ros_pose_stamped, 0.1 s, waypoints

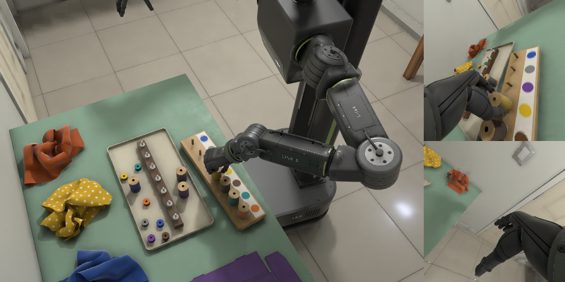R 494 -281 248, 0 0 -100, 100 0 0, 81, tips 13 -10 103, 18 89 104, 3 90 105, -11 90 102, -24 88 86. L 390 278 70, 0 0 -100, -87 49 0, 15, tips 13 -19 104, 12 -56 105, 5 -38 53, -8 -35 47, -18 -35 43. Base. Camera 594 910 1065, -18 -58 -79, -96 29 0
right_pose: {position: {x: 0.4938, y: -0.2812, z: 0.2477}, orientation: {x: -0.707, y: -0.707, z: 0.001, w: 0.001}}
right_gripper: {position: 0.0806}
right_thumb: {thumb_x: 0.0125, thumb_y: -0.0104, thumb_z: 0.1033}
right_index: {index_x: 0.0178, index_y: 0.0890, index_z: 0.1043}
right_middle: {middle_x: 0.0033, middle_y: 0.0896, middle_z: 0.1053}
right_ring: {ring_x: -0.0106, ring_y: 0.0899, ring_z: 0.1022}
right_little: {little_x: -0.0237, little_y: 0.0878, little_z: 0.0858}
left_pose: {position: {x: 0.3899, y: 0.2781, z: 0.0696}, orientation: {x: -0.505, y: 0.863, z: 0.001, w: 0.002}}
left_gripper: {position: 0.0154}
left_thumb: {thumb_x: 0.0127, thumb_y: -0.0190, thumb_z: 0.1043}
left_index: {index_x: 0.0123, index_y: -0.0560, index_z: 0.1053}
left_middle: {middle_x: 0.0050, middle_y: -0.0381, middle_z: 0.0530}
left_ring: {ring_x: -0.0081, ring_y: -0.0354, ring_z: 0.0473}
left_little: {little_x: -0.0181, little_y: -0.0346, little_z: 0.0429}
base: {forward: 0.0000, left: 0.0000, turn_left: 0.000}

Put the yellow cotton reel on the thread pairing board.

right_pose: {position: {x: 0.4933, y: -0.2814, z: 0.2479}, orientation: {x: -0.707, y: -0.707, z: 0.000, w: 0.000}}
left_pose: {position: {x: 0.3895, y: 0.2785, z: 0.0673}, orientation: {x: -0.509, y: 0.861, z: 0.002, w: 0.002}}
left_gripper: {position: 0.0005}
left_thumb: {thumb_x: 0.0139, thumb_y: -0.0372, thumb_z: 0.0989}
left_index: {index_x: 0.0151, index_y: -0.0385, index_z: 0.0997}
left_middle: {middle_x: 0.0050, middle_y: -0.0382, middle_z: 0.0530}
left_ring: {ring_x: -0.0081, ring_y: -0.0356, ring_z: 0.0471}
left_little: {little_x: -0.0178, little_y: -0.0347, little_z: 0.0428}
base: {forward: 0.0001, left: 0.0001, turn_left: 0.000}
